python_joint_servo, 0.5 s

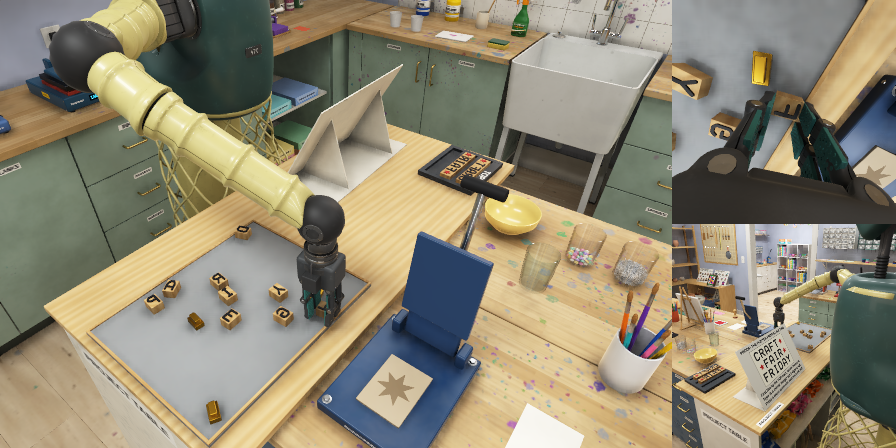R joints 104 45 46 78 109 60 -79, 852 -431 38, 0 0 -100, 97 22 0, 33. Torso joints 756. Base. Camera 1296 -905 770, -51 60 -62, 76 65 0
arm.servo_j([1.814, 0.781, 0.804, 1.356, 1.904, 1.047, -1.379])
arm.gripper.move(0.033)
torso.move(0.756)
base.move(0.000, 0.000, 0.000)

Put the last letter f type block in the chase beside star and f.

arm.servo_j([1.859, 0.793, 0.808, 1.379, 1.908, 1.085, -1.373])
arm.gripper.move(0.024)
